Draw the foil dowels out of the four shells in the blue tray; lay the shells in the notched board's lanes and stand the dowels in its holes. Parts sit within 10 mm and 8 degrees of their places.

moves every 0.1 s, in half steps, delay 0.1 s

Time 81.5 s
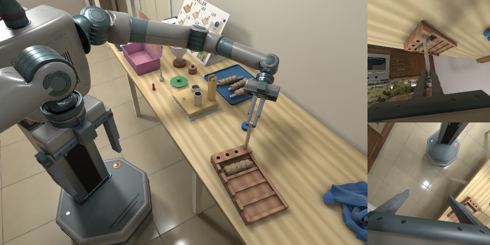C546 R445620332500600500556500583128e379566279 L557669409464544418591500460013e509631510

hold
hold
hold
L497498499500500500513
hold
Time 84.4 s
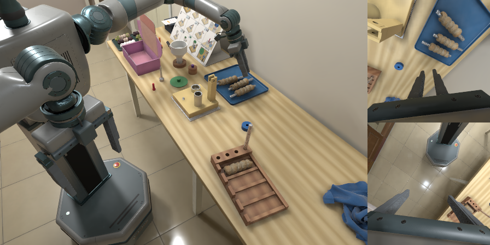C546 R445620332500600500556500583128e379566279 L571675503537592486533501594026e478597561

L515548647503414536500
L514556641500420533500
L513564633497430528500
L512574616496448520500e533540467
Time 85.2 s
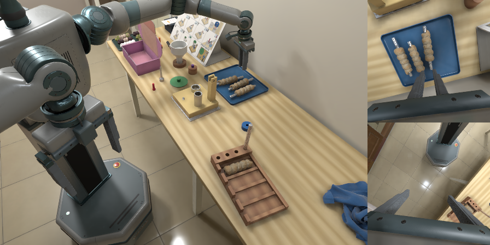C546 R445620332500600500556500583128e379567279 L576695543510599503464501593026e487607553

hold
hold
hold
hold
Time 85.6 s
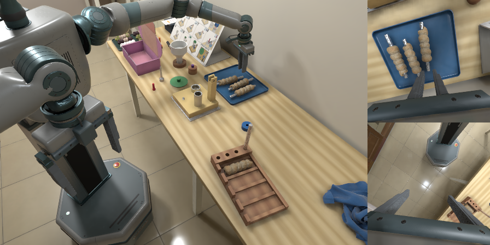C546 R445620332500600500556500583128e379567279 L577700545509600503463500593026e488609551

L501512497
L503530497
L503552497
L504566498502502499500
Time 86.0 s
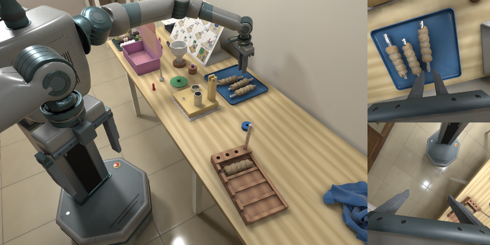C546 R445620332500600500556500583128e379567279 L577702545509600503463500593026e489610551

L502562499
L500548500
L498528501
hold
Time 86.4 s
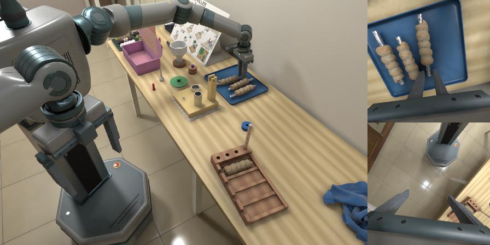C546 R445620332500600500556500583128e379567279 L578712545509599504464500593026e491615548

hold
L496498502500500500496
hold
L497498499500500500496
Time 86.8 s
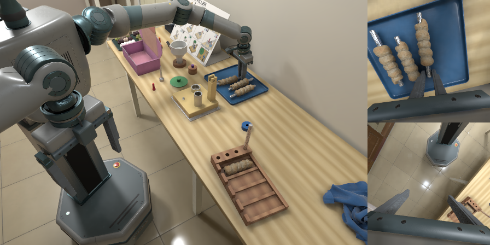C546 R445620332500600500556500583128e379567279 L578713545510599504464500593022e491616547

L497496499
L497496499500500500496
hold
L497496499499500498496
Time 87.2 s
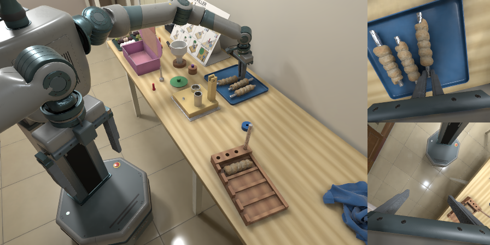C546 R445620332500600500556500583128e379567279 L578713545509599504464500593014e491616547

hold
L497498499500500500496
hold
hold
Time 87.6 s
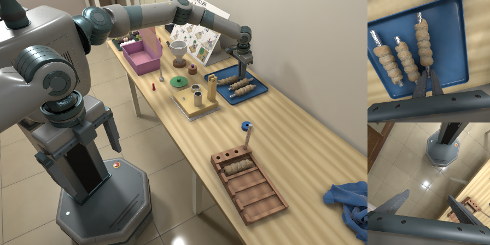C546 R445620332500600500556500583128e379567279 L578713545510599504464500593013e491616547

hold
L497474499
L497448499
L497408499
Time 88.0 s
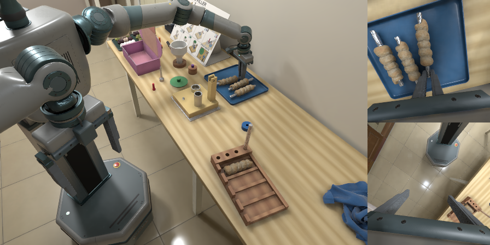C546 R445620332500600500556500583128e379567279 L578712544509599504464500593013e491616547

L496378495499504498500
L492358488500510500500
L491350480500518500500
L487350466500530500500
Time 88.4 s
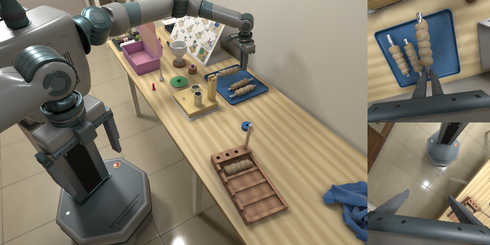C546 R445620332500600500556500583128e379567279 L578697544510599504465500594013e488609551

L484354452500540500500
L479364435500552500500
L474374420501560502500
L470388402501566502500
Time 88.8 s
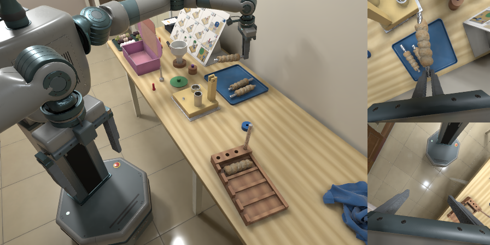C546 R445620332500600500556500583128e379567279 L576675537511599502484500599013e485603555

L465404386501570502500
L463424372498570501500
L459442363498570501500e527500477
L458460356498570501500e530504471
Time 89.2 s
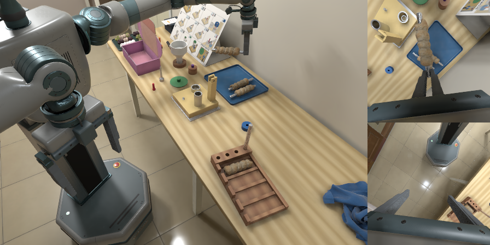C546 R445620332500600500556500583128e379567279 L571658518511599498525499597013e486601554

L456472353501570502500
L455484351500570500500
L455490351500570500500
L455494351500570500500
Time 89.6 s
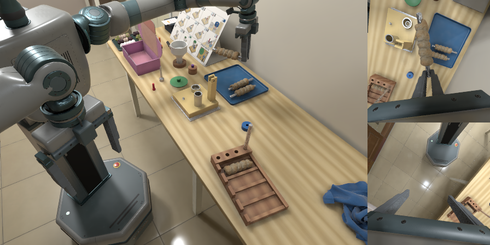C546 R445620332500600500556500583128e379566279 L565654496509599495559499581013e490602550

L455496351499570503500
L454498352501570502500
L455498351500570500500
L455498351500570500500e555518415
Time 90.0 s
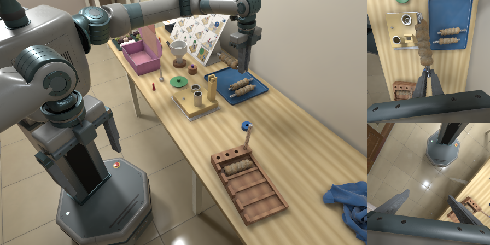C546 R445620332500600500556500583128e379566279 L559654472506600492585499553013e498606541

L455496351500570500500
L454496352500570500500
L454496352500570500500
L455498351498570501500
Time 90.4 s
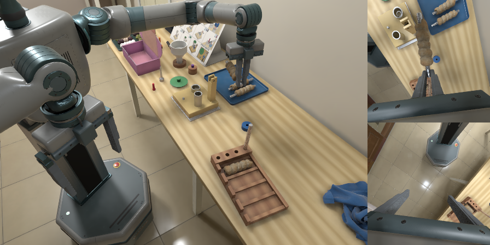C546 R445620332500600500556500583128e379567279 L552654449503600491599499517013e507609527

L455498351498570501500
L456498353500568500500
L454498354500568500500
L454500354500568500500e534490368
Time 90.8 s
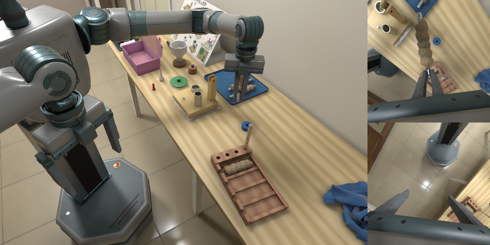C546 R445620332500600500556500583128e379566279 L546654426498600490598500479013e514612510

L454504354500570500500e528480366
L457514355499570498500e521482369
L456524357499568498500
L458540361499568498500
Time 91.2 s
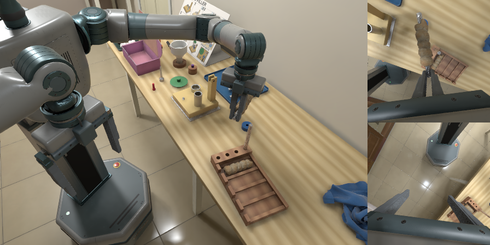C546 R445620332500600500556500583128e379566279 L540655403495600492583500444013e519610489

L459554369499568498500
L464574378500564500500
L468592392499560498500
L472610411499550498500
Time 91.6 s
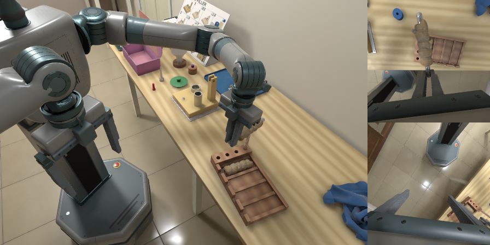C546 R445620331500600500556500583128e379566279 L535662384492600495561500421013e520612469

L477624431499542498500
L484628452497528499500
L488626470497518499500
L493606485499510498500
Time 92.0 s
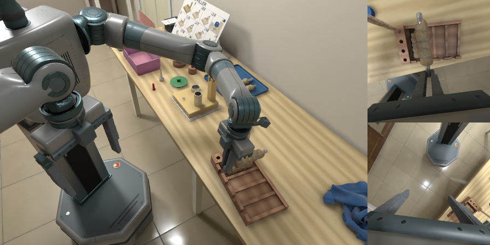C546 R444620331500600500556500583128e379566279 L531683371491600497538501408013e517621456

L496580495e487534486
L498546501
L498522501
hold
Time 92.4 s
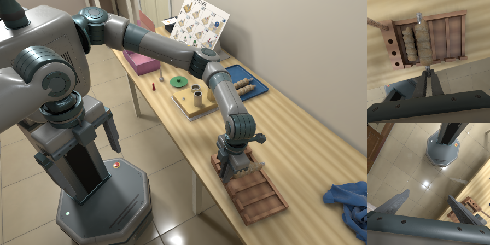C546 R444620331500600500556500583128e379566279 L531696369491600497535500406013e514628454

hold
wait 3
L500498504
hold
hold
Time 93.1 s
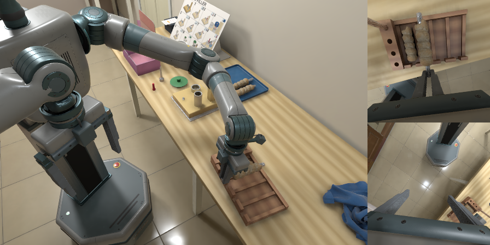C546 R444620331500600500556500583128e379566279 L531697369491600497535500406013e514628454

hold
hold
L501510502498500501500
L502526499
L502542499
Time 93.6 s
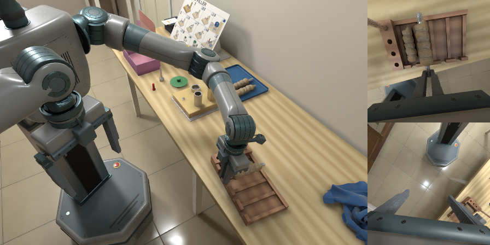C546 R444620331500600500556500583128e379566279 L531697369491600496535500406013e514628454

L500548500
L494546501500500500500
L488538499
L488532497
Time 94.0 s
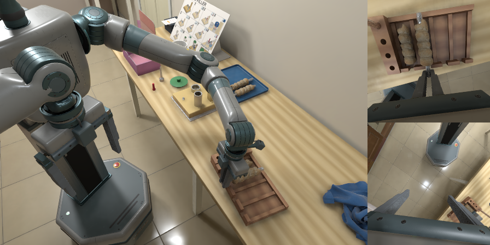C546 R445620331500600500556500583128e379566279 L531705369491599496535500406013e513632454

L490530498
L496524500
L498518501500500500510
L499510503500500500507
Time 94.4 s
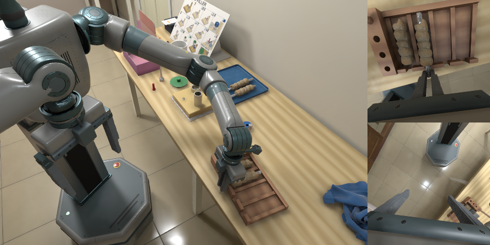C546 R444620331500600500556500583128e379566279 L530710369490599496535500406013e512635453

hold
hold
L498498501499500498500
L498498501502500490500
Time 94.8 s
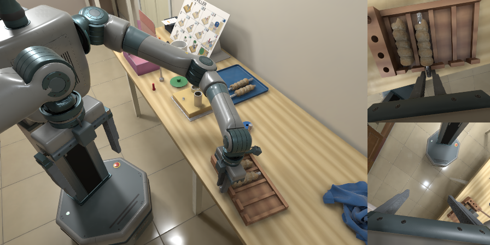C546 R444620331500600500556500583128e379566279 L530711369490599496535500406020e512635453

L499498503508500479500
L501498502515500460500
L501496502521500444500
L503496501523500434500
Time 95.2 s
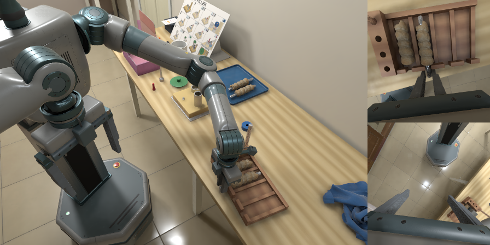C546 R445620332500600500556500583128e379566279 L530711369503600501535500406020e512635452

L503496501523500434500
L503498501520500447500
L501496502513500461496
L501496502507500477500
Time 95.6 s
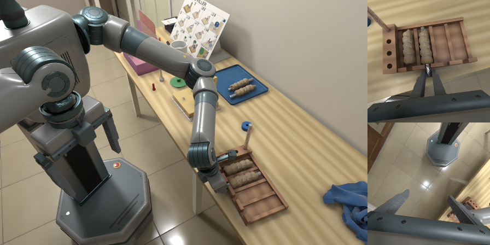C546 R444620331500600500556500583128e379566279 L530711369535593513535500406020e510634445

L499496503504500489496
L499498503503500497496
L499498503502500499496
hold
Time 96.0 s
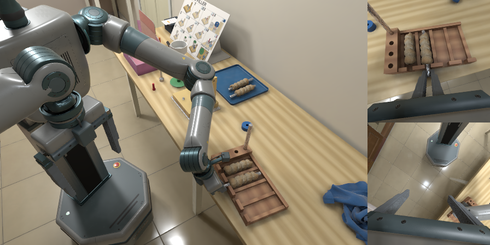C546 R444620331500600500556500583128e379566279 L530711369541590515535500406014e509634442

L496498502500500500496
L483498497
L465498490
L434498477e485506467
L408498468e478510453
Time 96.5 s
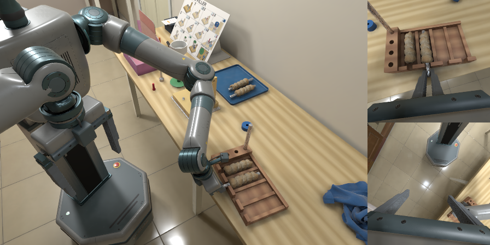C546 R444620331500600500556500583128e379566279 L529711368541590515535500406013e509634442

L387496460
L377496458
L380496459
L390498463
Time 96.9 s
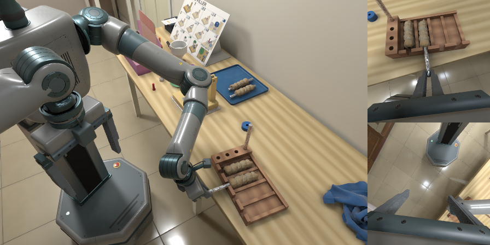C546 R444620331500600500556500583128e379566279 L513710362541590515535500406013e505636434

L414498471
L438498480
L465490490e490492478
L486484498e501480488
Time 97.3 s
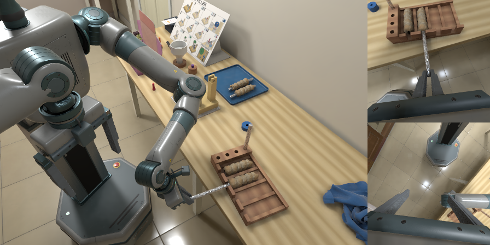C546 R444620331500600500556500583128e379566279 L498710357542590515535500406013e500639426

L507482506e513468499
L520486510e516470506
L526492514e516476510
L526492512
